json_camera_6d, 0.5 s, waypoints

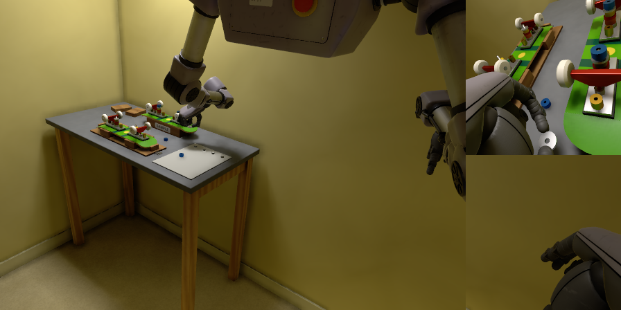R 546 22 865, -9 90 43, 57 -31 76, 96, tips 15 -12 123, 26 105 124, 5 106 125, -16 106 122, -40 102 103. L -191 -119 1384, -7 81 58, 99 -1 13, 8, tips 16 -29 108, 22 -59 110, 5 -44 64, -12 -42 57, -28 -40 52. Base. Camera 1348, 8 -90 -43
{"right": {"position": [0.546, 0.022, 0.865], "rotation": [-0.818, -0.308, 0.487, 0.570, -0.307, 0.762], "gripper": 0.096, "thumb": [0.015, -0.012, 0.123], "index": [0.026, 0.105, 0.124], "middle": [0.005, 0.106, 0.125], "ring": [-0.016, 0.106, 0.122], "little": [-0.040, 0.102, 0.103]}, "left": {"position": [-0.191, -0.119, 1.384], "rotation": [-0.111, -0.586, 0.803, 0.992, -0.011, 0.129], "gripper": 0.008, "thumb": [0.016, -0.029, 0.108], "index": [0.022, -0.059, 0.110], "middle": [0.005, -0.044, 0.064], "ring": [-0.012, -0.042, 0.057], "little": [-0.028, -0.040, 0.052]}, "base": [0.000, 0.000, 0.000]}

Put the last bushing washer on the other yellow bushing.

{"right": {"position": [0.546, 0.022, 0.864], "rotation": [-0.818, -0.307, 0.487, 0.570, -0.307, 0.762], "gripper": 0.096, "thumb": [0.015, -0.012, 0.123], "index": [0.026, 0.105, 0.124], "middle": [0.005, 0.106, 0.125], "ring": [-0.016, 0.106, 0.122], "little": [-0.040, 0.102, 0.103]}, "left": {"position": [-0.171, -0.128, 1.370], "rotation": [0.503, -0.482, 0.717, 0.863, 0.249, -0.439], "gripper": 0.000, "thumb": [0.016, -0.034, 0.106], "index": [0.022, -0.055, 0.107], "middle": [0.005, -0.044, 0.064], "ring": [-0.011, -0.041, 0.058], "little": [-0.027, -0.039, 0.052]}, "base": [0.000, 0.000, 0.000]}
